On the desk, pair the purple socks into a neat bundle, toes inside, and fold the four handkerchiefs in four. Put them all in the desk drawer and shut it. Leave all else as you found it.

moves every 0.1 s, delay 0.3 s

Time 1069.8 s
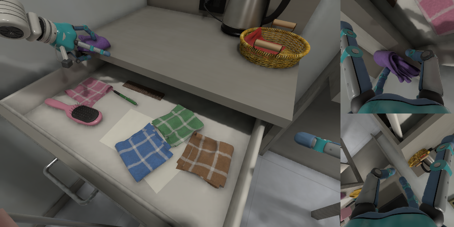C549 R561544269524562575519421559017t500485623i596500609m500515623r404500608e615512200 L433566384542563565466577446051t500532623i596500609m500468623r404500609e373493300 E531549

L500500499
hold
hold
hold
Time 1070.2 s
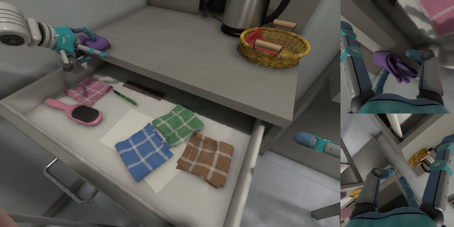C549 R561544269524562575519421559017t500485623i596500609m500515623r404500608e616512200 L432567384543559568468581450051t500532623i596500609m500468623r404500609e373498297 E531549

hold
L500500500
hold
L500501499
hold
L499501500
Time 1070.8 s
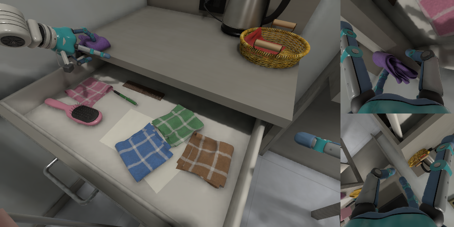C549 R561544269524562575519421559017t500485623i596500609m500515623r404500608e616512200 L432568384543559568468581450051t500532623i596500609m500468623r404500609e373499296 E531549

L500501500500499499500
hold
L500501499
hold
